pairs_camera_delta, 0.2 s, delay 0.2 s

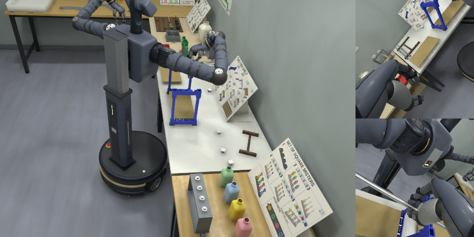R 94 -356 1862, -27 75 60, -96 -26 -10, 7, tips 16 34 124, 24 56 126, 6 57 125, -10 41 61, -21 40 55. L -438 -729 2230, -7 77 63, -96 -21 15, 28, tips 15 -26 124, 23 -68 125, 7 -68 126, -10 -40 66, -21 -39 60. Base. Camera 1222, 8 -77 -63

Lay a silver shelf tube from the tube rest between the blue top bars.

R: position x=-12 y=+59 z=-18 rotation rx=+2.1 ry=-4.3 rz=-3.3 grip=-7 thumb thumb_x=+1 thumb_y=+4 thumb_z=-1 index index_x=+0 index_y=-2 index_z=-1 middle middle_x=+0 middle_y=-2 middle_z=-1 ring ring_x=+0 ring_y=+0 ring_z=+0 little little_x=+0 little_y=+0 little_z=+0 | L: position x=+0 y=+0 z=+0 rotation rx=+0.1 ry=+0.0 rz=+0.0 grip=-1 thumb thumb_x=+0 thumb_y=+0 thumb_z=+0 index index_x=+0 index_y=+0 index_z=+0 middle middle_x=+1 middle_y=+0 middle_z=+0 ring ring_x=+0 ring_y=+0 ring_z=+0 little little_x=+1 little_y=+0 little_z=-1 | base forward=+0 left=+0 turn_left=+0.0
